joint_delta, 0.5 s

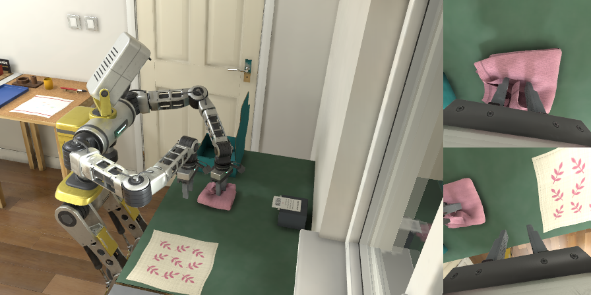R joints 88 28 -84 106 -91 95 -99, 403 -65 152, 0 1 -100, -5 -100 -1, 41. L joints 98 24 -121 84 101 -63 37, 494 131 38, 0 1 -100, -31 -95 -1, 34. Torso joints 372. Base. Camera 783 -1314 1124, -17 84 -51, 97 23 5

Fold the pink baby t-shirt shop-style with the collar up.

L500500500499501499499488 B500500500
